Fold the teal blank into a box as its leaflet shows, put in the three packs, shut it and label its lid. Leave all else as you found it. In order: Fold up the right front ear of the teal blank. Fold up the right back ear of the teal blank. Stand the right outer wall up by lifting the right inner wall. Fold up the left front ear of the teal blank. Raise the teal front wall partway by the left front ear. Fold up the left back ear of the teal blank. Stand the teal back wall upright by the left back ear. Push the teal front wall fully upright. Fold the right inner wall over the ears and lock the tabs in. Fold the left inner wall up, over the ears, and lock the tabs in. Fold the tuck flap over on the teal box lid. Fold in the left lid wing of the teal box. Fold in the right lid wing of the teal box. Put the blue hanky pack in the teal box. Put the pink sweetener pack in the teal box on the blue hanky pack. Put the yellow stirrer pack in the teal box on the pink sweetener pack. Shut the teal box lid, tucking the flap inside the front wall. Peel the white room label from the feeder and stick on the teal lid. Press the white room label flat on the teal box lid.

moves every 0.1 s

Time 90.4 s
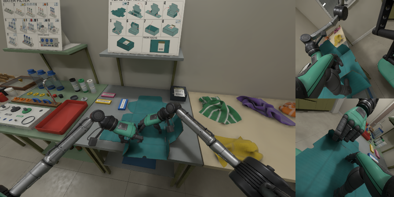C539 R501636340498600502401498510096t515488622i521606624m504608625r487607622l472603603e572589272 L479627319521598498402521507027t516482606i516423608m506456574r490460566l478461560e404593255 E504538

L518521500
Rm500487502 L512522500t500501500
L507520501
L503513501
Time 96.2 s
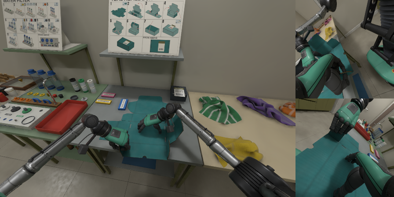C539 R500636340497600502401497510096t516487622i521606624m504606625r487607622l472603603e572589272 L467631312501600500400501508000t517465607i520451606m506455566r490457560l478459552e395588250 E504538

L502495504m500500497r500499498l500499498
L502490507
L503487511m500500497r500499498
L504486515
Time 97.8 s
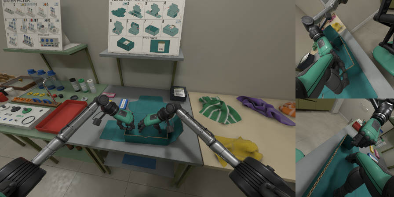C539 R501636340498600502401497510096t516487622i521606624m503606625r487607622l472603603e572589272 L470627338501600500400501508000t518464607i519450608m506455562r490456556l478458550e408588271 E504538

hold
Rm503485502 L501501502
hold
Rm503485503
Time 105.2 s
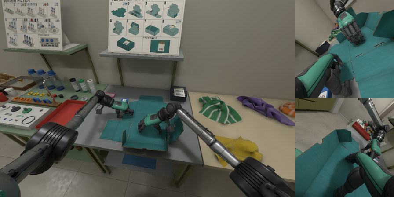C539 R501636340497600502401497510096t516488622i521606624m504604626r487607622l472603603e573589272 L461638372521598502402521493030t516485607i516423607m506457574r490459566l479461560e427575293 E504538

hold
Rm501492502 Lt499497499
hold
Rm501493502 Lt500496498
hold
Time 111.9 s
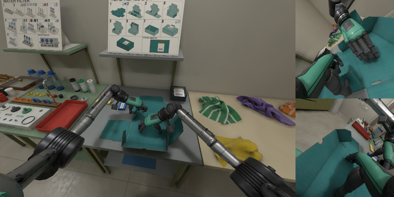C539 R501636340498600502401498511096t516490622i521606624m504606626r487607622l472603603e572589272 L482628371514599507401514499029t516484607i516423607m506457574r490460566l479461560e431579291 E504538

Rt496502500 L472496512509508511500
L474501514508508510500
L482510515506506507500
L489513515503503504500
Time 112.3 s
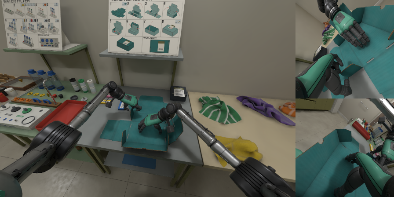C539 R501636340498600502401498511096t516490622i521606624m504609625r487607622l472603603e573589272 L472629377503599517400501509028t516483607i516423607m506457574r490460566l479461560e429575294 E504538

L496509509501501502500
Rm501502500
Rm501500500
Rm500499500
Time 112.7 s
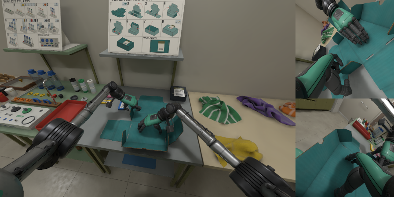C539 R501636340499600501401499511096t516490622i521606624m505611624r487607622l472603603e572589272 L472630378502598517400500510028t516483607i516423607m506457574r490460566l479461560e431574296 E504538

Rm500498501
Rm500497501 L500502502
Rt496503500m500496501 L499502503
Rm500495502 L499502503
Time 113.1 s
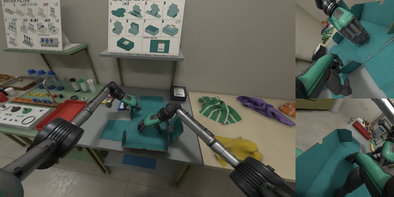C539 R501636339499600501401499511096t515489622i521606624m504610624r487607622l472603603e572589272 L471631378502598518400500509028t516483607i516423607m506457574r490460566l479461560e431573296 E504538

Rm500495502
Rm500494503
Rm500493503
Rm500492503
Rt496504501
Rm500491503
hold
Rm501491503
Rm501491502
Rm501490502
hold
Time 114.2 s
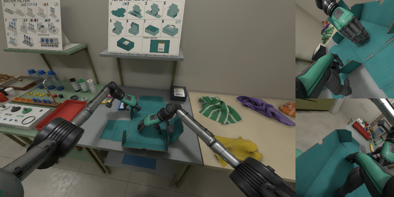C539 R501636339498600502401498511096t515488622i521606624m504609625r487607622l472603603e572589272 L471631378502598517400500509028t516483607i516423607m506457574r490460566l479461560e432573296 E504538

Rm501489502
Lt501494499i500505500
Rm501488502
Rm501488503 Lt501496500i501505500
Li500505500
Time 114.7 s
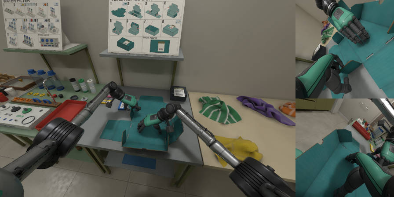C539 R501636339498600502401498511096t515488622i521606624m504608625r487607622l472603603e572589272 L471631378502598517400500509020t517478606i517429607m506457574r490460566l479461560e432573296 E504538

Rm501487503 Lt500499500i500505500
Lt500499500i501505500
Lt500497500i500505500
Rm501486503 Lt501496500i501505500
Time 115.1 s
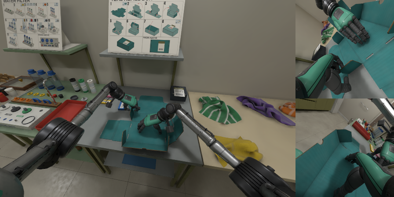C539 R500636339498600502401498511096t515488622i521606624m504608625r487607622l472603603e572589272 L471631378502598517400500509015t517475606i518435607m506457574r490460566l479461560e432573296 E504538

Lt501496500i501505500
Rm501485502 Lt501496500i501505500
Lt500497500i500505500
Lt500497500i500505500
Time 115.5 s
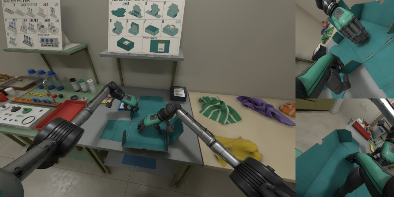C539 R500636339498600502401498511096t515487622i521606624m504608625r487607622l472603603e572589272 L471631378502598517400500509007t518470606i518441608m506457574r490460566l479461560e432573296 E504538

Rm501484503 Lt500496500i500505500
Lt500496500i501505500
Lt500496500i501505500
Rm501483503 Lt500496500i501504500
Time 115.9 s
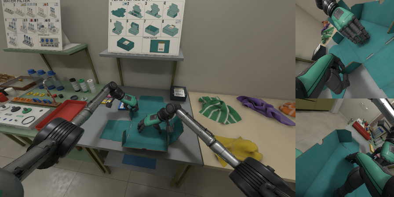C539 R500636339498600502401498510096t515487622i521606624m504608625r487607622l472603603e572589272 L471631378502598517400500509000t518466607i519446608m506457574r490460566l479461560e432573296 E504538

Lt500496500i500503500
Lt500496500
Lt501496497i501505497m500500499r500500499l500499499
Rm501482502 Lt501490493i502511492m500500497r500500497l501500497
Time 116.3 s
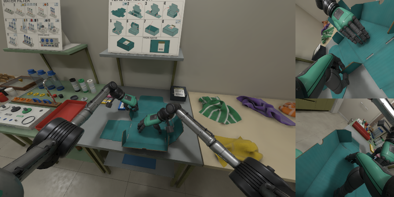C539 R500636340498600502401497510096t515487622i521606624m504608625r487607622l472603603e572589272 L471631378502598518400500509000t518464607i520448608m506457573r490459565l478461559e432573296 E504538

Lt502485489i504516487l501500497
Li503515488m500500497r500500497l501499497
Lt501484491i503517488m500500497r500500497l501500497
Lt502485491m500500497l500500498
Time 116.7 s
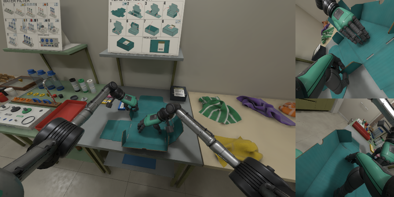C539 R500636339498600502401497510096t515488622i521606624m504606625r487607622l472603603e572589272 L472631378502598517400501510000t518463606i519448608m507457569r490460561l479461555e432573296 E504538

Rm501483503 Lm500500497r500500497l500500498
Lm500500497l500500498
Lm500500497r500499497l500499498
hold
Rm502487502 Lm500500497r499499498l500499498
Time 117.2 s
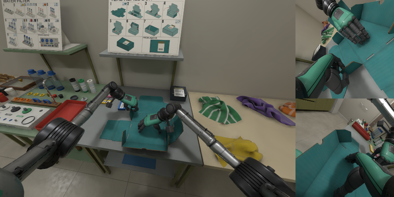C539 R500636340497600502401497511096t515488622i521606624m504604626r487607622l472603603e572589271 L472631378502598517400501510000t518463606i519449608m507456566r491459558l479460553e432573296 E504538

hold
Rm502488502 L499500501501500501500
L500496499502501500500m500498499r500499499l500499499
Rm501489502 L500493497503501500500
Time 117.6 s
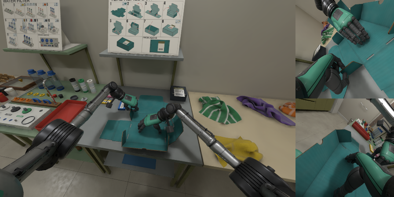C539 R500636340497600502401497511096t515488622i521606624m504604626r487607622l472603603e572589271 L472630377503598519401501511000t518463606i519449608m507456563r490458556l478459551e430574295 E504538

Rm501490502 L499490495505500500500
L498489493507499500500e477513484
Rm501491502 L498488490509500499500
L498488487510500499500
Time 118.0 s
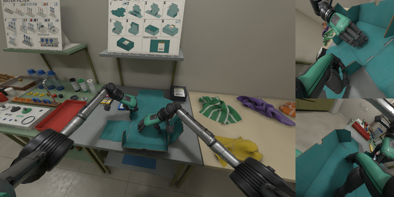C539 R500636339497600502401497511096t515488622i521606624m505604626r487607622l472603603e572589271 L472627375503596527401500511000t518463606i519449609m507455562r490458556l478458551e422580288 E504538

Rm500492502 L499489485511500498500
L499492482512500498500
Rm499493502 L498496479512500499500
L498500477512500499500
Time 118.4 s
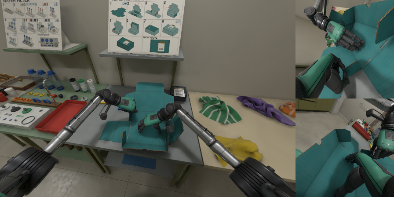C539 R500636339497600501401497510096t515488622i521606624m506604625r487607622l472603603e572589271 L471623367505589545401500511000t518463606i519449609m507455562r490458556l478458551e412586276 E504538

L498505476512500498500
Rt498504500m498493502 L498509478512500498500
Rm497494502 L498512480511501499500
L498513484509501500500
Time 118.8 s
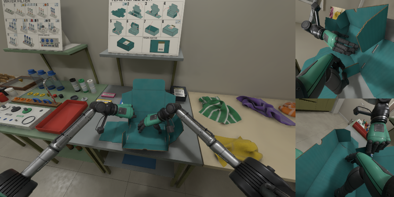C539 R500636339497600502401497510096t514489622i521606624m506605625r487607622l472603603e572589272 L471623359507579561401500511000t517463606i519449608m507455562r490458556l478458551e405590263 E504538

Rt499504501 L499514489506500500500
R503511501m497494502 L500514492505500499500
R503505501t500503501 L499515494506500499500
R503492501t501503501m497494502 L499515497506500500500
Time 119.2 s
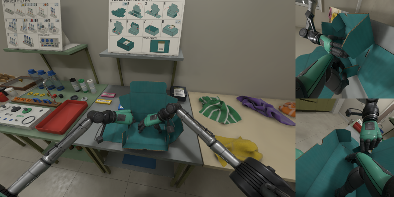C539 R501636339498600501400497509096t513490622i521606624m504606626r487607622l472603603e573589272 L470625355508572569401501510000t517463606i520449608m507455562r490458556l478458551e402592255 E504538

R502473501m498494502 L500512499506500500500
R501465501t502498501m501500500 L500509500505500500500
R500479500t501496500m502505498
Rm502506498
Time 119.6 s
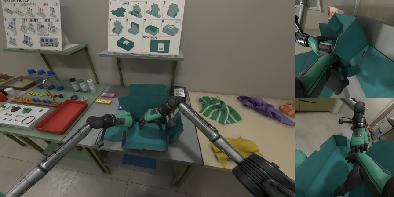C539 R501625339499600501401499510096t515489623i521606624m503602627r487607622l472603603e574587273 L470627354508567574401500510000t517464605i520450608m507455562r490458556l478458551e401592252 E504538

R500501502
hold
hold
hold
hold
hold
Lt503484492i504516487r500499500
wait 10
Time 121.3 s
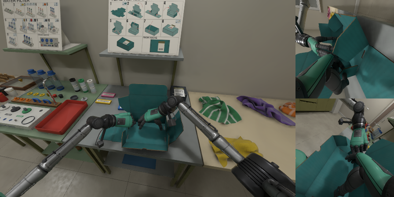C539 R501625339500600500401500510096t515488623i521606624m504606625r487607622l472603603e574587273 L470627354508567574401500510000t517464605i519449608m507455562r490457556l478458551e401592251 E504538

R502483488500499502500t500510502i500491502m500496500r500495500l500496502
R503468475500498504500t500516502i500485502m500490500r500490500l500492504
R501473470500500504500t500516501i500485501m500488500r500488500l500490505
R497487472500503502500t500512500i500490500m500488500r500488500l500489503 L500506501500500500500
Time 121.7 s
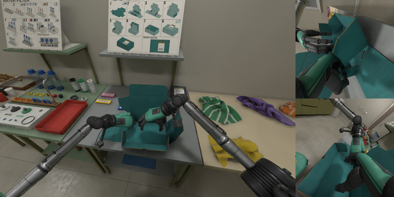C539 R502616330495600501401495509077t515502625i521592626m504597625r487597622l472594607e580588269 L470627354508567574401500510000t517464605i519449608m507455562r490457556l478458551e401592251 E504538

R494494473500505502500t500511500i500491500m500488500r500488500l500488502
R492495473500506502500t500513500i500490500m500488500r500488500l500489501
R492497473499506501500t500513500i500490500m500488500r500488500l500488500
R491501472499506501500t500509500i500489500m500488500r500488500l500496500
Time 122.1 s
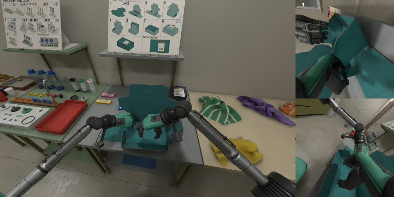C539 R499613318493600502402493518049t515517625i521580626m504582626r487582622l472579610e584591261 L470627354508566575401500510000t517464605i519449608m507455562r490457556l478458551e401592251 E504538

R490503472500507501500t500502500i500494500m500490500r500493500l500496500
R489504470500507501500t500502500i500495500m500495500r500495500l500498500 Lt504485493
R485507465500510502500i500497499m500500499r500497500
R481511461501514503500t501508499i500494499m500499500
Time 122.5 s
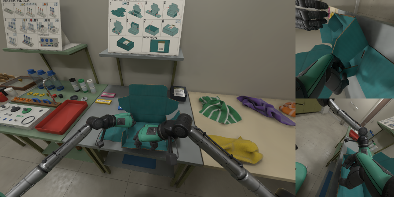C539 R494615304491600503405491530036t515521625i521572626m504573625r487573622l472575609e586595252 L470627354508566574401500510000t517464605i519450607m507455562r490457556l478458551e401592251 E504538

R481512470502517504500t500501500i500499500m500499500l500499500
R485512483503518504500i500501500m500498500r500499500
R486513491503518504500
R486514494503518504500
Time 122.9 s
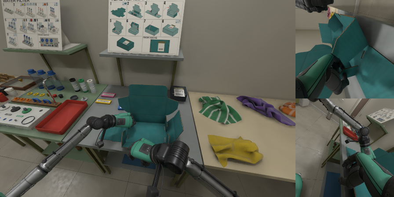C539 R487620295487599510417484553034t515523625i521571625m504572625r487572622l472574609e582601237 L470627354508566574401500510000t517464606i519450607m507455562r490457556l478458551e401592251 E504538

R486515496503518504500
R486516498504518504500
R487515500504518504500
R488513503504519504500
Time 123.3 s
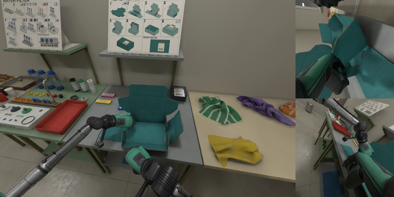C539 R481626294484597518435476572034t515523625i521571625m504572625r487572622l472574609e573605223 L470627354508566574401500510000t517464606i519450607m507455562r490457556l478458551e401592251 E504538

R489512509504519503500
R490511515504518503500
R493509523505518502500e474503497
R495505528506517502500e479503506
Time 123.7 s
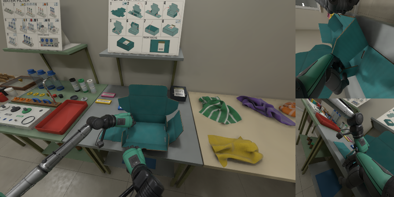C539 R477630299486595528458469585034t515522625i521571625m504572625r487571622l472574609e561607216 L470627354508566574401500510000t517464606i519450608m507455562r490457556l478458551e401592251 E504538

R498498526508511503500e488502506
R500492519509504504500r500502500
R501490516
R502490516502500501500r500503500
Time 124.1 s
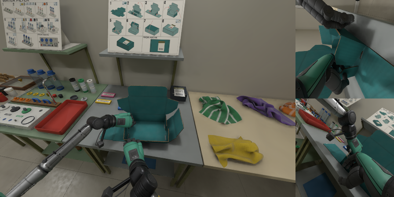C539 R476629307486591539468458585034t515522625i521571625m504572625r488570621l472574609e558607218 L470628354508566574401500510000t517464606i519450608m507455562r490457556l478458551e401592251 E504538

R501491516 L501504499501499500500
R501494515e503501517 L502504499503498500500
R501496513r500504501e504500517 L502504499504498499500
R501498510e502500511 L502504499505499499500
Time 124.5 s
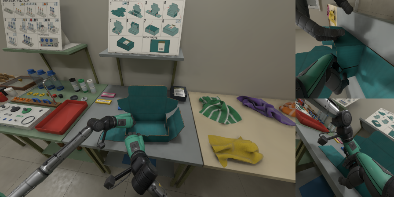C539 R477625314485591540468458585034t515522625i521571625m504572625r488570621l472574609e558608224 L471628354506563577400500508000t517464606i519450608m507455562r490457556l478458551e402593249 E504538

Rr499505501e500500505 L501504498509500499500
L501504498514500499500
R500501501 L501505498517501499500
L501505498517501499500
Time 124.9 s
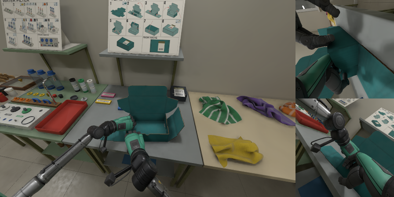C539 R477625315485591540469457585034t515522625i521571625m504572625r487572622l472574609e558608225 L471627354507550586400500508000t517464606i519450607m507455562r490457556l478458551e401593245 E504538

Rr500504500 L501505498510500499500
R502501500499499499500
R513500494497493498500 L501506498502500500500
R524499488494486496500r500501500 L501506498
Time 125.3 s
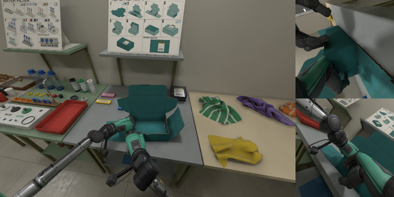C539 R479625315485591538465459584034t515522625i521571625m504572625r487575622l472574609e562607226 L471627355507541591400501508000t518464607i519450607m507455562r490457556l478458551e400593244 E504538

R529498484493483495500r500498500
R530497484493483495500r500497500
R530498483492482496500r500497500
R530498484492482496500
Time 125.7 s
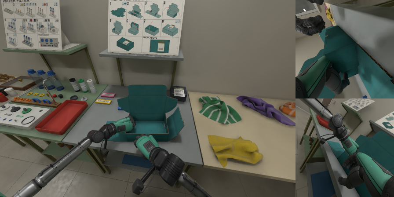C539 R491624307483595525442470576034t515522625i521571625m504572625r487573622l472574609e583601231 L470627355507541591400501508000t518464607i519450607m507455562r490457556l478458551e399593244 E504538

R533498486493483496500
R538498489495483496500
R545498492497483498500
R551497495498483500500
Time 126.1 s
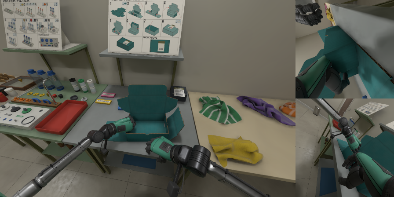C539 R507624301484598514423478560034t515522625i521571625m504572625r487572622l472574609e605586235 L470627355507541591400501508000t518464607i519450607m507455562r490457556l478458551e400593244 E504538

R554497498499484501500
R555497499500485501500
R554497500500486501500
R553497501500486501500e517458489 Lt503483491
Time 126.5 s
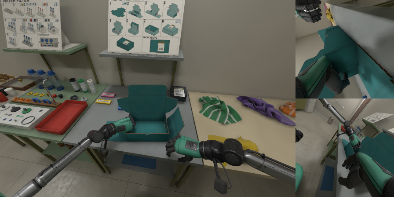C539 R530622300480597510411478541034t515522625i521571625m504572625r487572622l472574609e622560233 L470627355507541591400501508000t518464607i519450607m507455562r490457556l478458551e399593244 E504538

R551497504500485501500
R549497508500483502500
R540497517502485506500
R529497526504490511500
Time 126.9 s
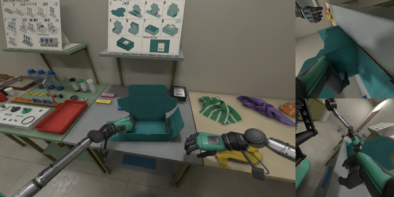C539 R550621303474596506406473520034t515522625i521571625m504572625r487572622l472574609e624553231 L470627355507541591400501507000t518464607i519450607m507455562r490457556l478458551e399593244 E504538

R517497535504493515500
R508498542505495517500
R503499547505496517500
R500499548505497517500
